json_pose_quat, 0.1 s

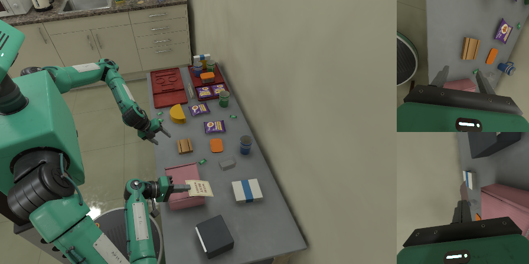R 451 -209 171, 91 -17 -37, -37 6 -93, 0. L 461 117 140, 48 -10 -87, 84 -23 49, 68. Base. Camera 308 -707 1045, 27 63 -73, 90 -44 -5
{"right": {"position": [0.451, -0.209, 0.171], "rotation": [0.357, -0.532, 0.636, -0.431], "gripper": 0.000}, "left": {"position": [0.461, 0.117, 0.140], "rotation": [0.191, 0.767, 0.590, 0.165], "gripper": 0.068}, "base": [0.000, 0.000, 0.000]}

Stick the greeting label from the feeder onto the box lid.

{"right": {"position": [0.441, -0.155, 0.159], "rotation": [0.347, -0.513, 0.648, -0.443]}}
